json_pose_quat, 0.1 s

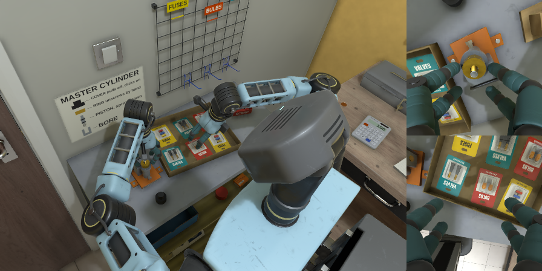R 421 -212 157, 29 2 -96, 6 -100 0, 78, tips 18 -47 131, 19 47 131, -19 47 131, -19 -47 131. L 519 -31 92, 0 0 -100, 54 84 0, 35, tips 18 25 131, 19 -26 131, -19 -25 131, -19 24 131. Base. Camera 7 301 933, 41 -50 -76, -71 -70 8
{"right": {"position": [0.421, -0.212, 0.157], "rotation": [0.003, -0.988, -0.029, -0.149], "gripper": 0.078, "thumb": [0.018, -0.047, 0.131], "index": [0.019, 0.047, 0.131], "middle": [-0.019, 0.047, 0.131], "ring": [-0.019, -0.047, 0.131]}, "left": {"position": [0.519, -0.031, 0.092], "rotation": [0.001, -0.282, -0.959, 0.002], "gripper": 0.035, "thumb": [0.018, 0.025, 0.131], "index": [0.019, -0.026, 0.131], "middle": [-0.019, -0.025, 0.131], "ring": [-0.019, 0.024, 0.131]}, "base": [0.000, 0.000, 0.000]}

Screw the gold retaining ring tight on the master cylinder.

{"right": {"thumb": [0.018, -0.048, 0.131]}, "left": {"position": [0.521, -0.019, 0.092], "rotation": [0.001, 0.043, -0.999, 0.001], "thumb": [0.018, 0.026, 0.131], "middle": [-0.019, -0.024, 0.131], "ring": [-0.019, 0.025, 0.131]}}
